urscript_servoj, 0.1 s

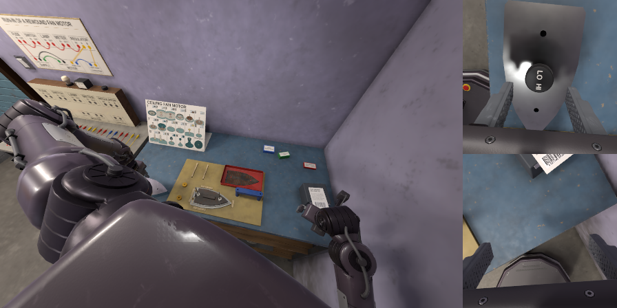R joints -5 11 -23 119 -15 -91 40, 433 -100 237, 34 0 -94, 0 -100 0, 110. L joints 45 91 -114 70 -22 20 16, 166 671 93, 0 -1 -100, 92 40 0, 60. Torso joints 933. Head 36 51. Camera 115 49 838, 51 37 -78, 59 -81 0
servoj([-0.0944, 0.1983, -0.4068, 2.0755, -0.2536, -1.5891, 0.7046]) # right
rq_move(0) # right
servoj([0.7795, 1.5834, -1.9831, 1.2186, -0.3897, 0.3413, 0.2749]) # left
rq_move(117) # left
set_torso([0.933])
set_head([0.6285, 0.8908])

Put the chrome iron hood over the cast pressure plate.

servoj([-0.0974, 0.1997, -0.4058, 2.0785, -0.2537, -1.5882, 0.7046]) # right
servoj([0.7412, 1.5262, -2.0091, 1.1684, -0.3194, 0.3495, 0.3241]) # left
set_head([0.6268, 0.8915])
